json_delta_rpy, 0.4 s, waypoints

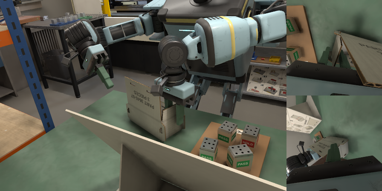R 630 -120 140, 18 68 -71, -18 -68 -71, 0. L 603 103 57, 0 0 -100, -26 -97 0, 30. Base. Camera 1111 377 445, -71 -53 -47, -56 82 -9

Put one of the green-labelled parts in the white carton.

{"right": {"position": {"x": -0.7, "y": -2.9, "z": 2.3}, "rotation": {"roll": -0.1, "pitch": 0.1, "yaw": 0.0}, "grip": 0.01}, "left": {"position": {"x": -11.1, "y": 4.6, "z": 58.5}, "rotation": {"roll": -0.1, "pitch": 0.0, "yaw": 0.3}}, "base": {"forward": 0.2, "left": -0.1, "turn_left": 0.0}}
